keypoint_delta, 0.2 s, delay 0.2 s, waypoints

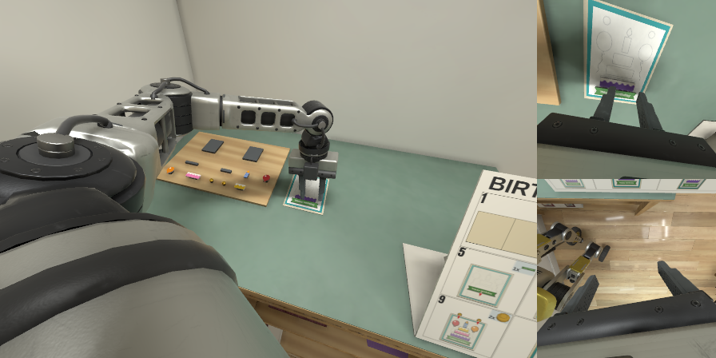R 388 286 -104, 0 100 0, 100 0 -7, 100. L 115 442 403, 8 99 -15, 95 -12 -29, 36. Base. Head 49 44. Camera 1323, 0 69 72, 100 0 0

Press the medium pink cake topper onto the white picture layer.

R500500498500500501500501502 L472492506521497494479503506 B500500500 E500500
